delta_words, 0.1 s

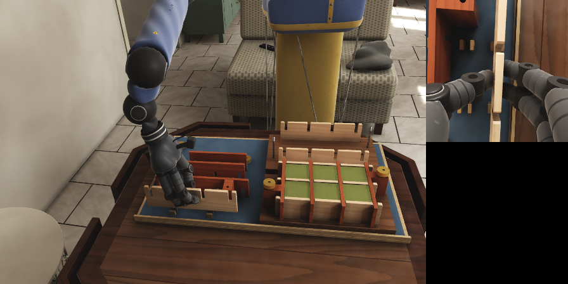R -117 665 733, 32 94 -12, -20 -6 -98, 2, tips 0 -13 176, 15 12 177, -15 11 178. Camera 1493, -5 57 82, 100 8 0

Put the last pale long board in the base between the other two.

R right 12 up 46 away 8 tipaway 0 close 2t500521489i500483492m500481491
